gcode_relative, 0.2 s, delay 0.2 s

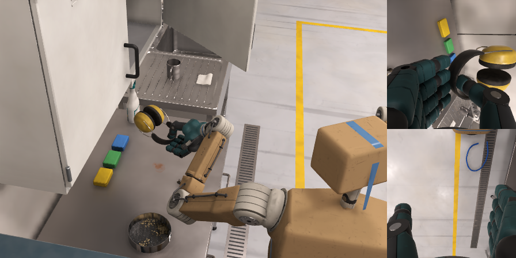R 662 -241 1108, 0 0 -100, 0 100 0, 156, tips 0 -96 181, 43 93 184, 14 93 184, -14 93 184, -43 93 184. L 543 583 1188, 30 73 -61, 23 57 79, 7, tips 0 20 179, 43 -13 183, 14 -13 183, -14 -13 183, -43 -13 183. Camera -839 295 2363, 78 12 -62, 18 -98 4

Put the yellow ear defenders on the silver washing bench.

T2 G91 G1 X-11.1 Y10.2 Z-42.6 A-4.1 B1.7 C2.7 S0.0
